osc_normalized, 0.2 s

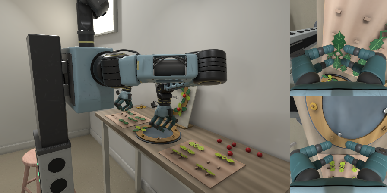R 350 -143 50, 0 1 -100, 100 5 0, 26, tips 19 -21 109, 19 21 109, -19 21 109, -19 -21 109. L 333 244 48, -25 -4 -97, 94 22 -25, 17, tips 19 17 108, 19 -16 108, -19 -19 109, -19 13 109. Base. Camera -178 -749 397, 56 80 -22, 82 -57 1

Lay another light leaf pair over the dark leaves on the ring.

[0.030, -0.206, 0.000, -0.001, -0.001, -0.041, 0.53, 0.000, 0.000, 0.000, 0.000, 0.000, 0.000, 0.000, 0.000, 0.000, 0.000, 0.000, 0.000, 0.134, -0.350, -0.001, 0.039, -0.106, 0.233, 0.96, 0.000, 0.000, 0.000, 0.000, 0.000, 0.000, 0.000, 0.000, 0.000, 0.000, 0.000, 0.000, 0.000, 0.000, 0.000]
